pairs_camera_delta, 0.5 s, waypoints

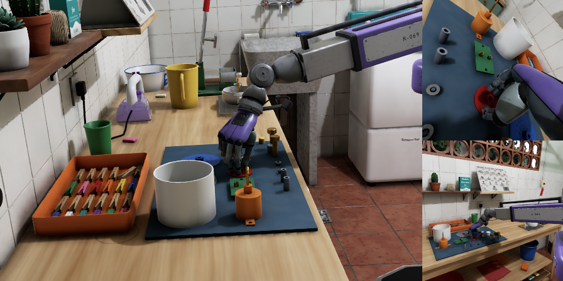R 72 64 1327, -1 93 37, -57 30 -77, 30, tips 15 25 121, 24 70 123, 6 70 123, -9 31 78, -19 32 71. Base. Camera 513, -6 -95 -32

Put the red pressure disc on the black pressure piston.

position x=+0 y=+0 z=+0 rotation rx=+0.0 ry=+0.8 rz=+0.5 grip=-14 thumb thumb_x=+0 thumb_y=+6 thumb_z=+0 index index_x=+0 index_y=-6 index_z=+0 middle middle_x=+0 middle_y=-10 middle_z=+0 ring ring_x=+0 ring_y=+0 ring_z=+0 little little_x=+0 little_y=+0 little_z=+0 | base forward=+0 left=+0 turn_left=+0.0
